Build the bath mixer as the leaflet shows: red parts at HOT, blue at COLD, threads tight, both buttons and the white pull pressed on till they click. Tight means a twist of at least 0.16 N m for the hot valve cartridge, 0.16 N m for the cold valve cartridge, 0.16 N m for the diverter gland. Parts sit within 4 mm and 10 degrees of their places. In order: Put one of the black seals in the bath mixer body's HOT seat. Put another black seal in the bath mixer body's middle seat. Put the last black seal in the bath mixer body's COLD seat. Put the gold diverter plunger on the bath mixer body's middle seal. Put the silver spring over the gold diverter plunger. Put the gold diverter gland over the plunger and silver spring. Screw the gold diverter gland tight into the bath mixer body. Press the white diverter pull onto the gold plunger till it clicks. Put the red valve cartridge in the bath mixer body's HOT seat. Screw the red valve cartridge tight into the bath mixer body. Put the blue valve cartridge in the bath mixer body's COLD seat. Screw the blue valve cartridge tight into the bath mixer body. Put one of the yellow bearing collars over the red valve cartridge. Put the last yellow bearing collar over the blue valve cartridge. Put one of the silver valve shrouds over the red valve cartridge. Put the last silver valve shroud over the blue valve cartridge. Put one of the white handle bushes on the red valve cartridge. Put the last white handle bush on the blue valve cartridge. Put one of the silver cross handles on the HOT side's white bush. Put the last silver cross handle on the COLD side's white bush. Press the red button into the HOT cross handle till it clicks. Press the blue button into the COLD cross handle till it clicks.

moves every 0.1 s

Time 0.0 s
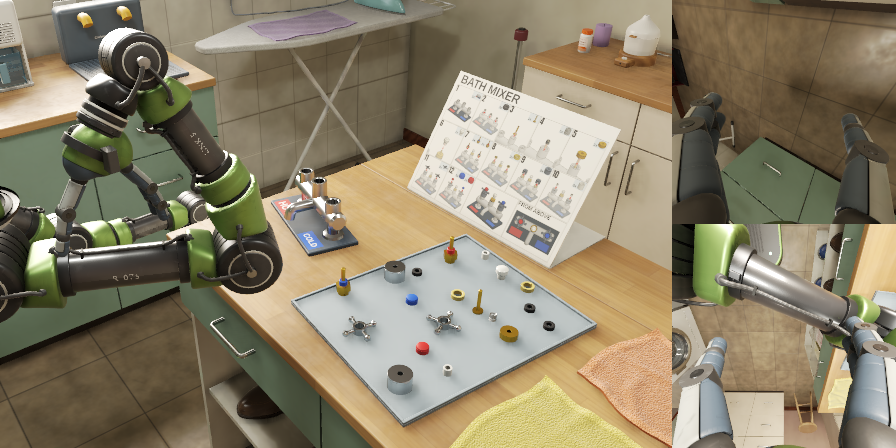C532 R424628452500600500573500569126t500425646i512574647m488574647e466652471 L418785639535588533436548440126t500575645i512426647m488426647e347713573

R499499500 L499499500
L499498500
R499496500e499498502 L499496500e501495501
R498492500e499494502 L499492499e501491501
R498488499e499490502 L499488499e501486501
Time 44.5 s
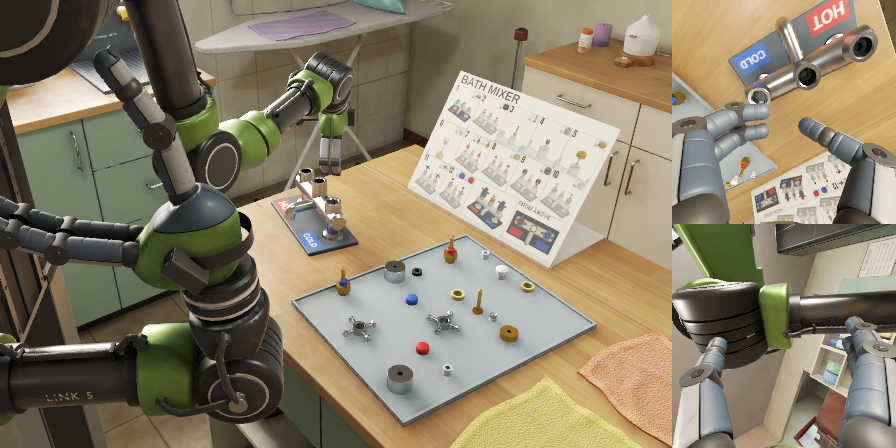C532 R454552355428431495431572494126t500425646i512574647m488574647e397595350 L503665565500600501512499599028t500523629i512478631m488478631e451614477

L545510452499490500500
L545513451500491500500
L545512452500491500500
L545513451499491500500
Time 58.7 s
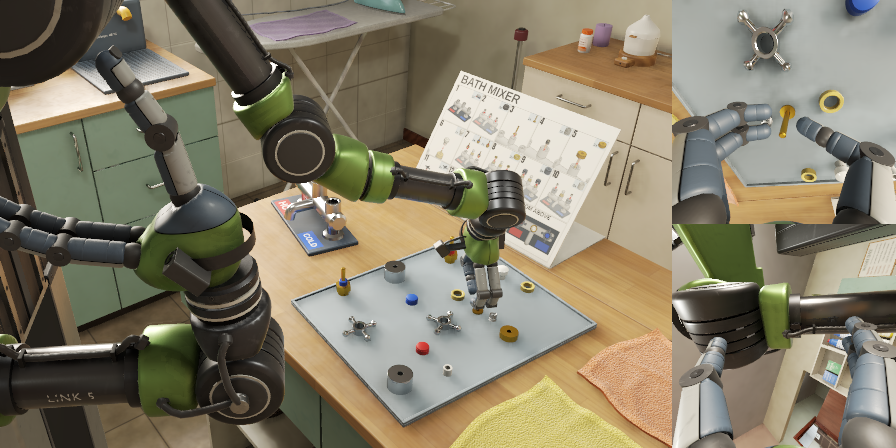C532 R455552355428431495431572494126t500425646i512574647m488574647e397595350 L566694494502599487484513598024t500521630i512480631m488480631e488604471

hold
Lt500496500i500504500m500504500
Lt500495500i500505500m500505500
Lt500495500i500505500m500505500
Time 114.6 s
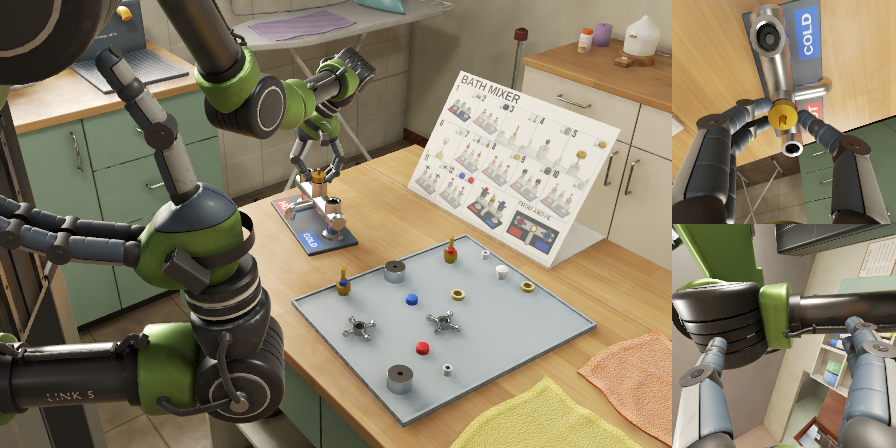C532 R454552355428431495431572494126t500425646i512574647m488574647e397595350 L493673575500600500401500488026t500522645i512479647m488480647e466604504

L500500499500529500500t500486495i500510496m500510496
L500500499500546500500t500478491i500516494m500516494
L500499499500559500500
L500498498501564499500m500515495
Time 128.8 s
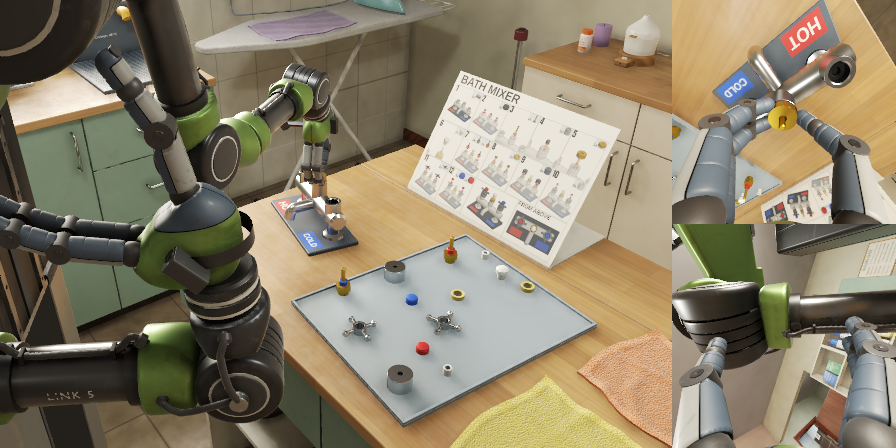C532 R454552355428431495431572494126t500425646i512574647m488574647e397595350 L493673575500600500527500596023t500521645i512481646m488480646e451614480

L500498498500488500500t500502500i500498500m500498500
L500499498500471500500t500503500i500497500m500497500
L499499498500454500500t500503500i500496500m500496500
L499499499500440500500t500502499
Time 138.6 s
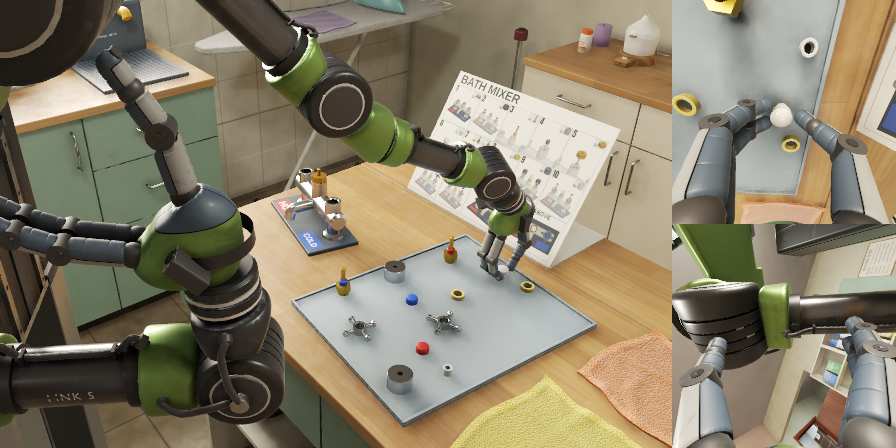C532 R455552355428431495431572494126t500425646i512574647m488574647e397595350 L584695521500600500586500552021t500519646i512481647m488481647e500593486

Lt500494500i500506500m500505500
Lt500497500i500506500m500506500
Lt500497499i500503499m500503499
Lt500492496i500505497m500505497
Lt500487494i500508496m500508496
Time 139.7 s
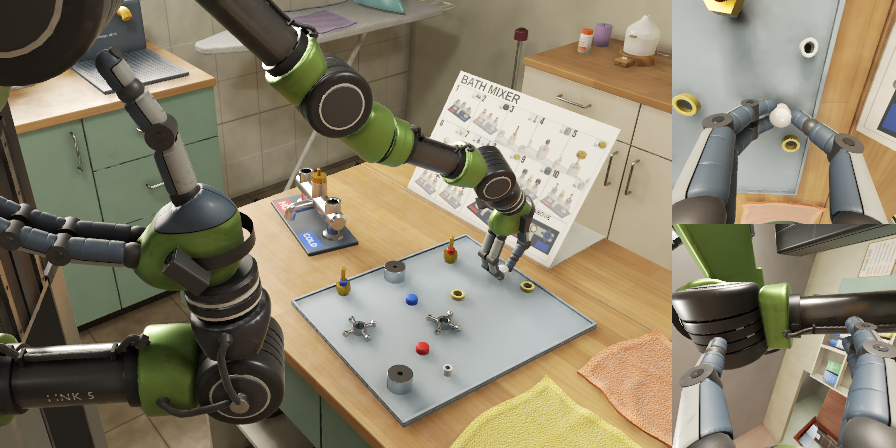C532 R455552355428431495431572494126t500425646i512574647m488574647e397595350 L584695521500600500586500552015t500515645i512484647m488483647e500593486

L499491500
L497482501
L491469504
L482460509500499500500
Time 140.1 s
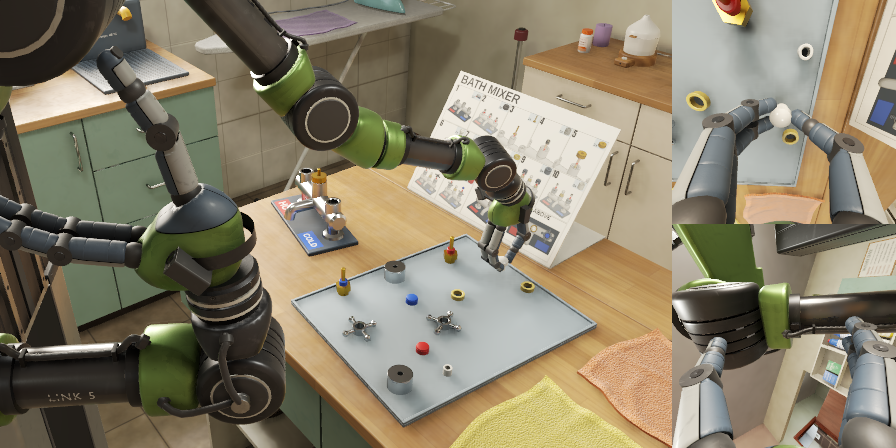C532 R455552355428431495431572494126t500425646i512574647m488574647e397595350 L582689522500600500586500552014t500515645i512484647m488483647e495598484

L471461516500494500500
L462468522500489500500
L454476527500485500500
L450479530500485500500
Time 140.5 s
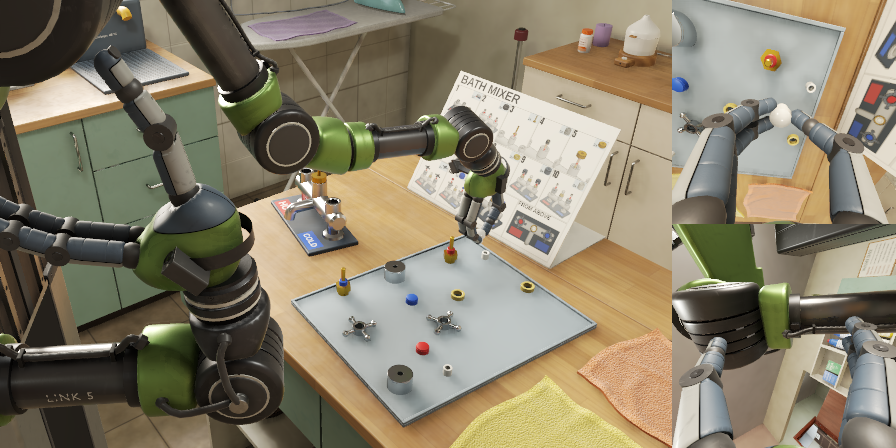C532 R454552355428431495431572494126t500425646i512574647m488574647e397595350 L570678529501600500578499562014t500515645i512484647m488483647e480606482

L447479531500485500500
L446479532500486501500
L445479532500486501500
L446479532500486501500
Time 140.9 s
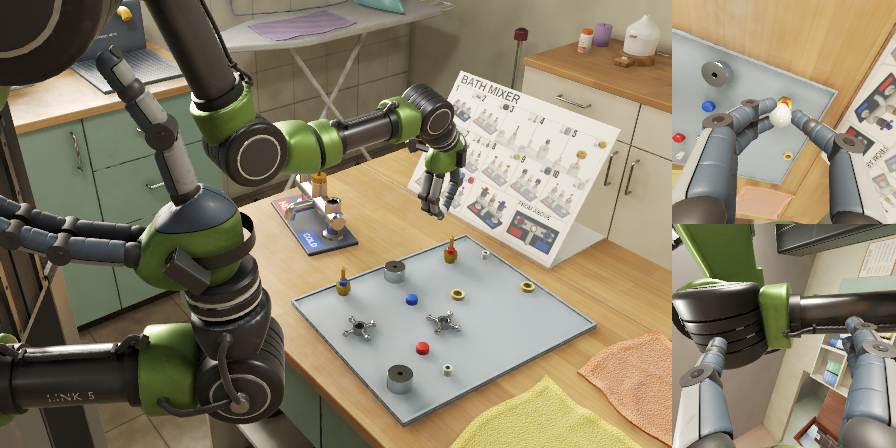C532 R455552355428431495431572494126t500425646i512574647m488574647e397595350 L552671540501600500567500574014t500515645i512484647m488483647e468611480

L446479532500486501500
L446479532500486501500
L446479532500486501500
L446479532500485500500
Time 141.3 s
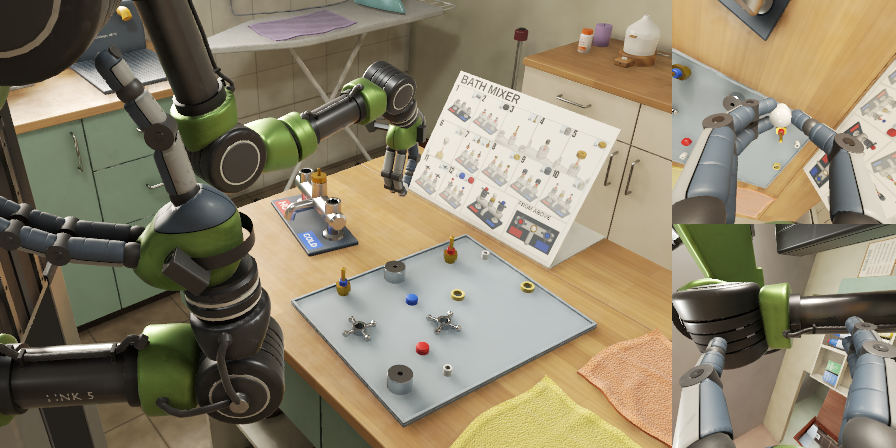C532 R454552355428431495431572494126t500425646i512574647m488574647e397595350 L533664551501600499554500584014t500515645i512484647m488483647e460613479

L447479532500485500500
L447479532500486501500
L447479531500486501500
L447479531500486501500
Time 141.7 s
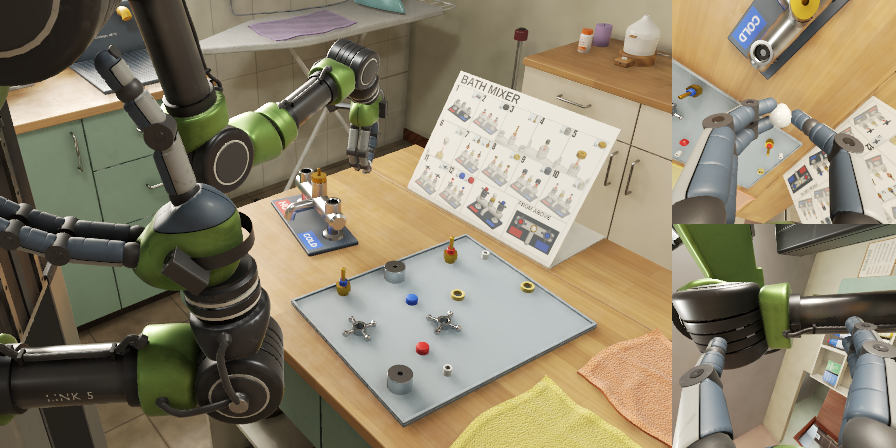C532 R454552355428431495431572494126t500425646i512574647m488574647e397595350 L515657562501600499538500592014t500515645i512484647m488483647e455614479

L446479531501486501500
L448481531501486501500
L452489528500487501500
L461499524500489500500
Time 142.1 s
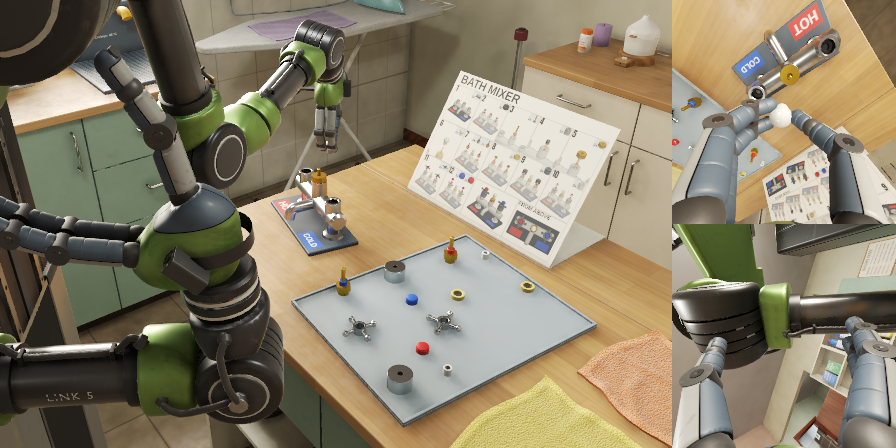C532 R454552355428431495431572494126t500425646i512574647m488574647e397595350 L498652572501600500523500597014t500515645i512484647m488483647e453614481

L474511515
L486518508
L495516502501499501500
L499510500
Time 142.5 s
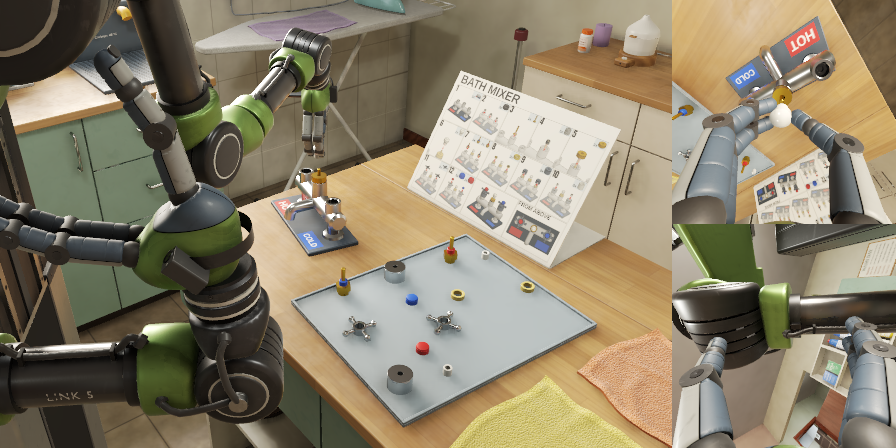C532 R454552355428431495431572494126t500425646i512574647m488574647e397595350 L493657576501600500519500598014t500515645i512484647m488483647e451614482

L500503499t500491497i500510496m500511496
hold
hold
hold
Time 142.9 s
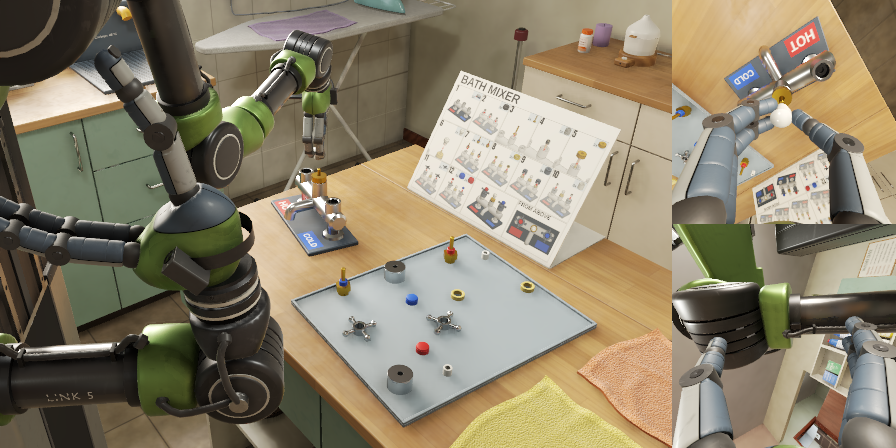C532 R454552355428431495431572494126t500425646i512574647m488574647e397595350 L493658576500600500519500598014t500515645i512484646m488483646e451614482

L500505499498500498500
L500510499496500496500t500494498i500506498m500507498
L500516499496500497500
L500518500
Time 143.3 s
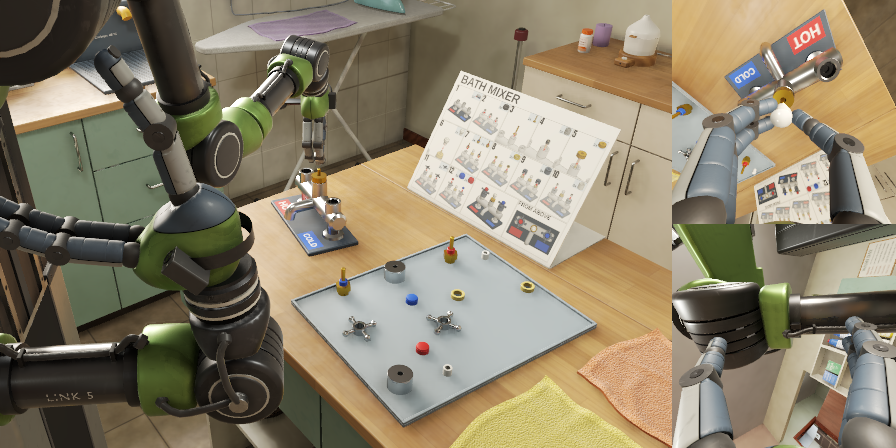C532 R454552355428431495431572494126t500425646i512574647m488574647e397595350 L493661575503600496519503598015t500516645i512484646m488483646e451613482

L500518499t500493498
L499515499
L499509499500500499500
hold
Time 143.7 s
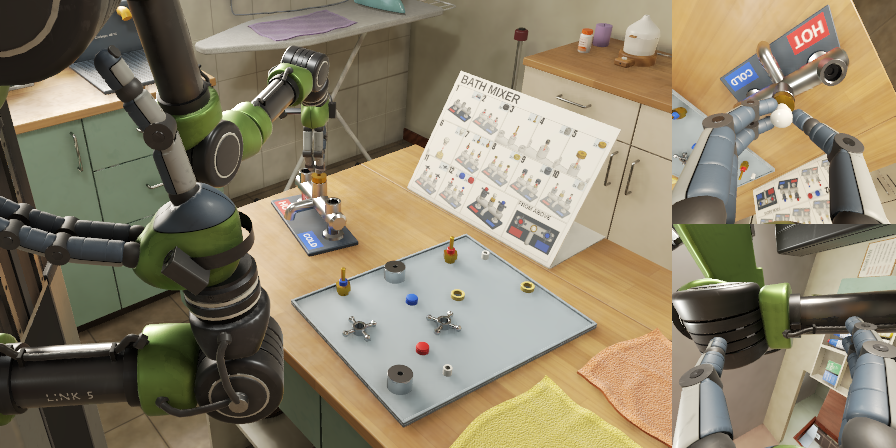C532 R454552355428431495431572494126t500425646i512574647m488574647e397595350 L493666576504600496519503598015t500516645i512485646m488483646e451613482

Lt500492497
Lt500491497i500507498m500509497
Lt500490496i500508497
L500500500i500509497m500510496
hold
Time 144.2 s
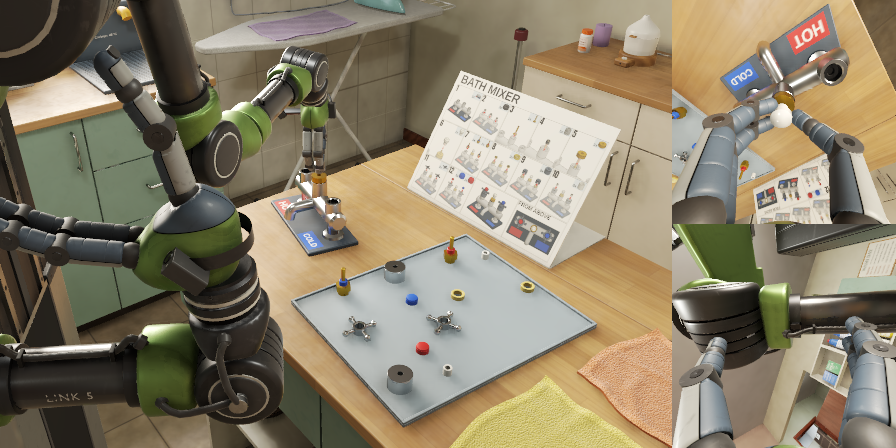C532 R454552355428431495431572494126t500425646i512574647m488574647e397595350 L493666576504600496519503598014t500515645i512485646m488483646e451613482

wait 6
Li500508498m500509497
Lt500495499i500504499m500505499
Lt500501500i500499500m500499500
Lt500502500i500498500m500499500
Lt500503500i500497500m500497500
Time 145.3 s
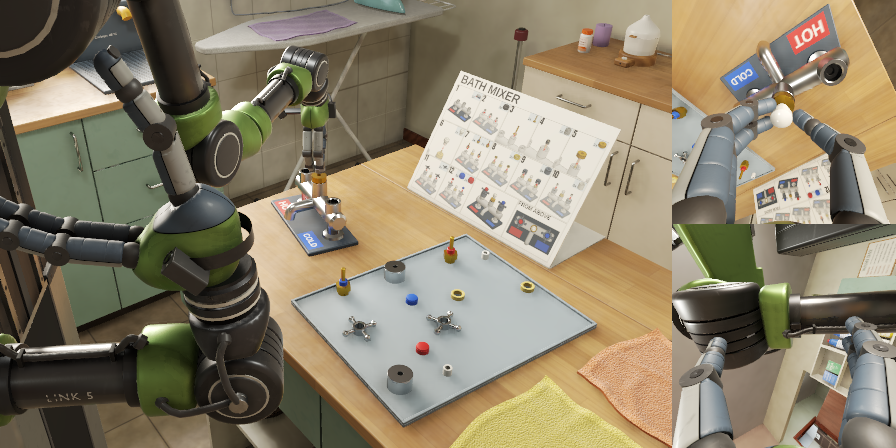C532 R454552355428431495431572494126t500425646i512574647m488574647e397595350 L493666576504600496519503598018t500518645i512483646m488482646e451613482

Lt500504500i500496500m500496500
Lt500509500i500492500m500491500
Lt500510500i500491500m500491500
Lt500507500m500495500
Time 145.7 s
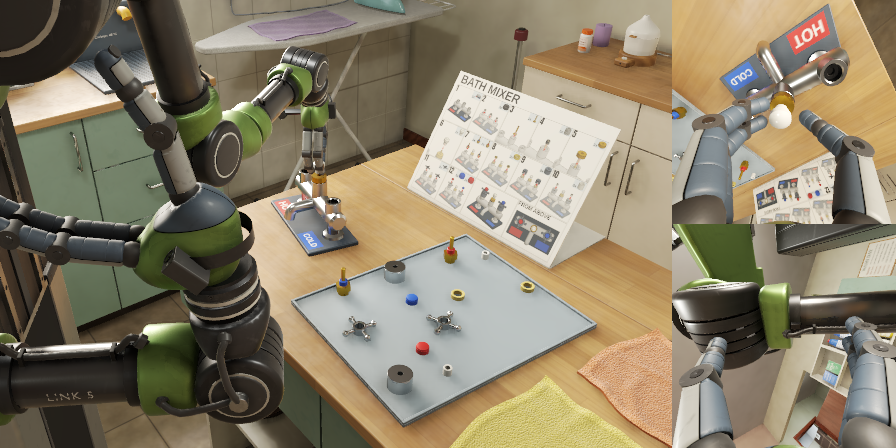C532 R454552355428431495431572494126t500425646i512574647m488574647e397595350 L493666576504600496519503598036t500527645i512475646m488473647e451613482

Lm500498500
hold
L500494499
L500487499
L505477495
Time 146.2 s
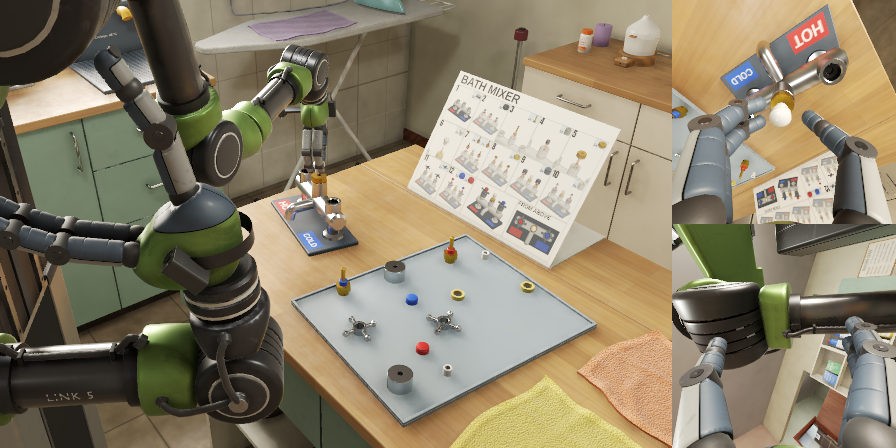C532 R454552355428431495431572494126t500425646i512574647m488574647e397595350 L493664576504600496519503598039t500529645i512472646m488472647e451613482

L513468490
L527472482500499501500
L540486474500497501500
L550501469499496501500
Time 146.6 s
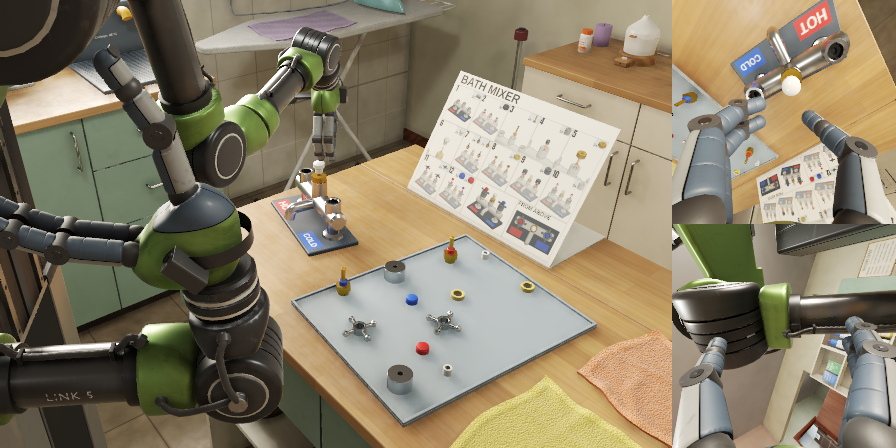C532 R454552355428431495431572494126t500425646i512574647m488574647e397595350 L500656571503600496518503598039t500529645i512472646m488472647e453613482

L554510467499496501500
L555513466499496501500
L554514466500496501500
L554515466500496501500
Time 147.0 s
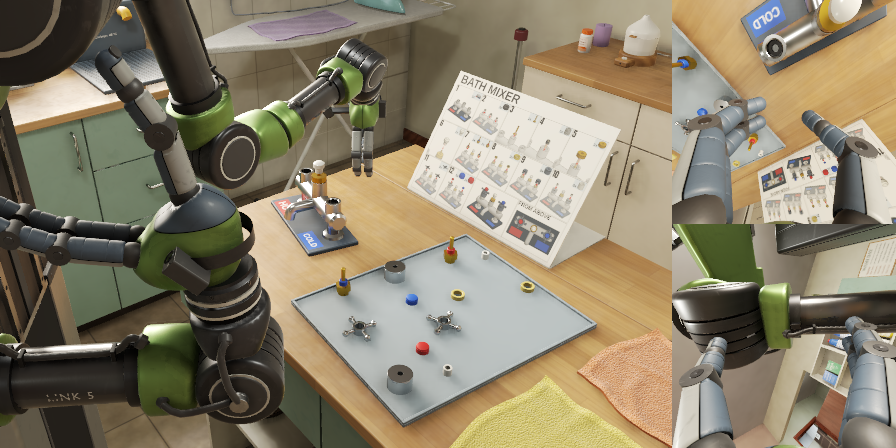C532 R454552355428431495431572494126t500425646i512574647m488574647e397595350 L519660560502600496513504599039t500529645i512472646m488472647e458613481

L553514466500496501500
L553514466499496501500
L554514466499496500500
L554514467499496500500
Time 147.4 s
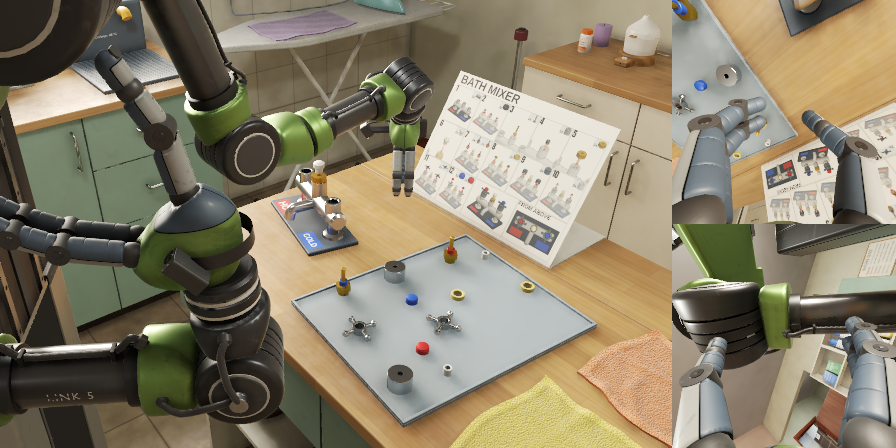C532 R454552355428431495431572494126t500425646i512574647m488574647e397595350 L538665549501600495508505600039t500529645i512472646m488472647e467611482

L554514467500497500500
L550518469500497501500
L544524472500497500500
L532527479
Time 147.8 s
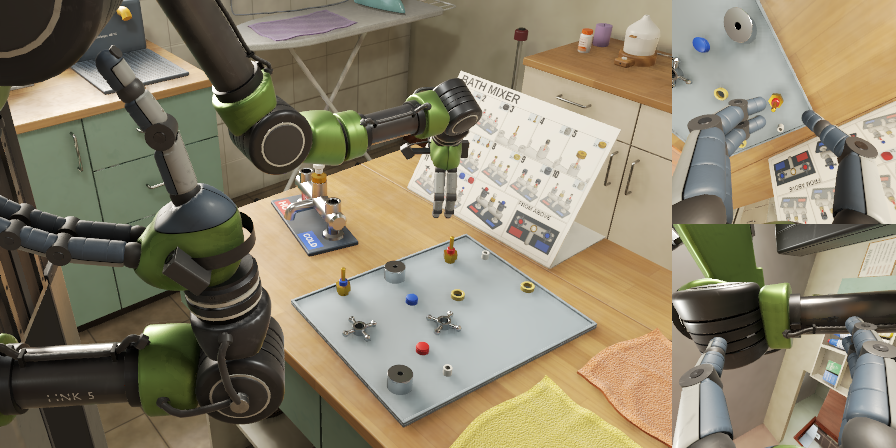C532 R455552355428431495431572494126t500425646i512574647m488574647e397595350 L556672538500600495504505600039t500529645i512472646m488472647e479606483

L517528487
L506521494
L500513498
L499504500500500500500
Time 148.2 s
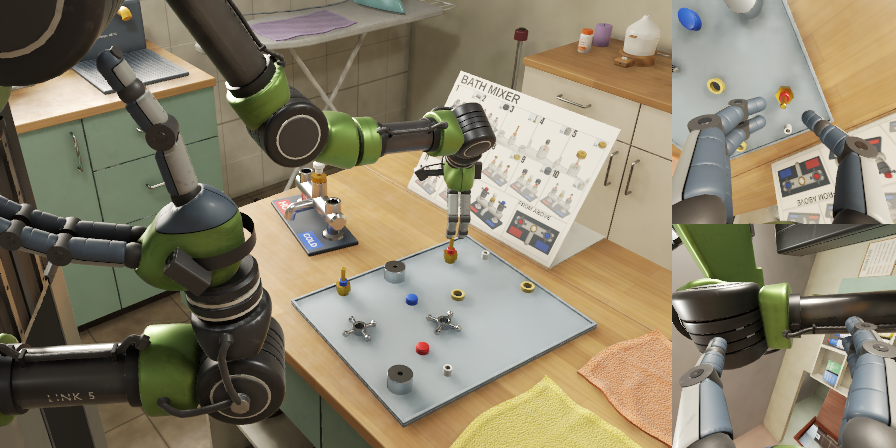C532 R455552355428431495431572494126t500425646i512574647m488574647e397595350 L560680535500600495503505600039t500529645i512472646m488472647e483604484

hold
hold
L500501500
L499508500500499500500
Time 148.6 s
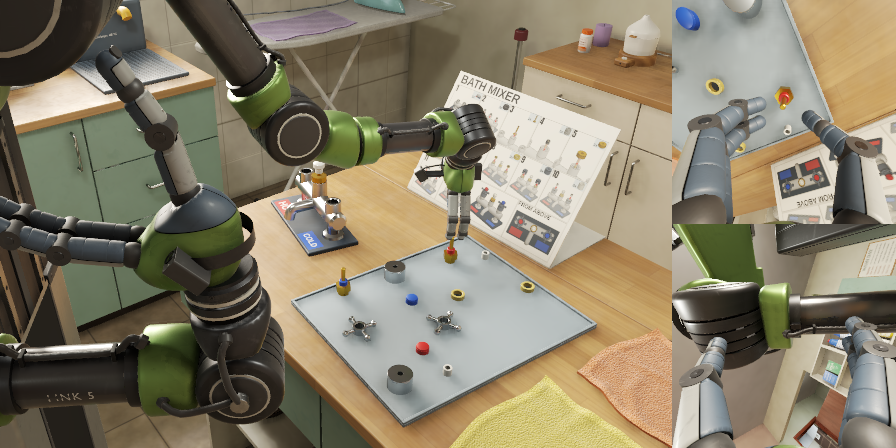C532 R455552355428431495431572494126t500425646i512574647m488574647e397595350 L560680535500600495503505600039t500529645i512472646m488472647e484604484

L499517500
L498529499500498500500
L498535499
L498532499
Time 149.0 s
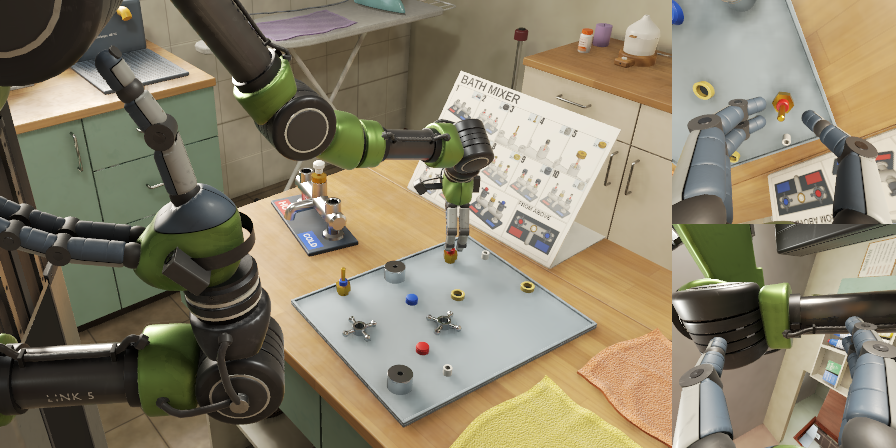C532 R454552355428431495431572494126t500425646i512574647m488574647e397595350 L560689535500600495501505600039t500529645i512472646m488472647e487602486

L499524500
L500513500
hold
L499500499
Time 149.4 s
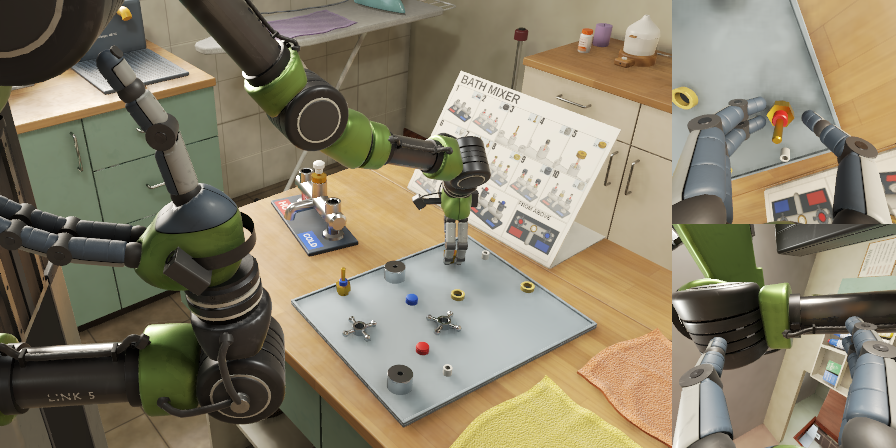C532 R455552355428431495431572494126t500425646i512574647m488574647e397595350 L560695535500600495501505600039t500529645i512472646m488472647e491599487

hold
hold
Lt500496500i500504500m500504500
Lt500495500i500505500m500505500
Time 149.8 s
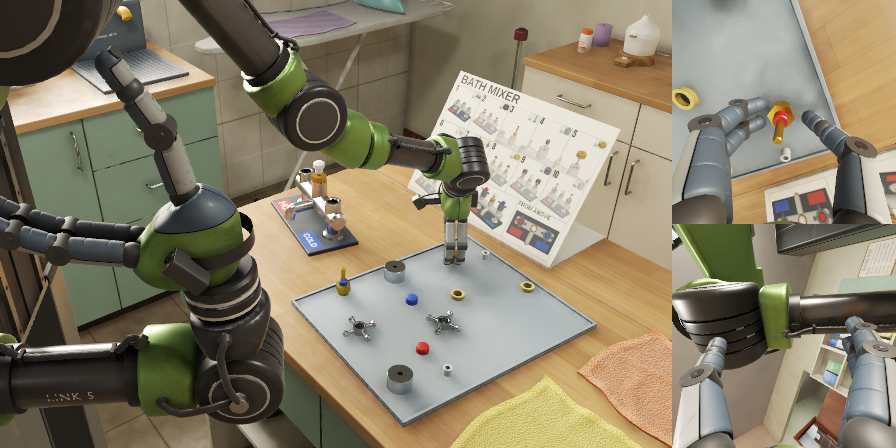C532 R454552355428431495431572494126t500425646i512574647m488574647e397595350 L560695535500600495501505600038t500528645i512473646m488473647e491599487

Lt500495500m500505500
Lt500495500i500504500m500505500
Lt500495500i500504500m500505500
Lt500495500i500504500m500505500
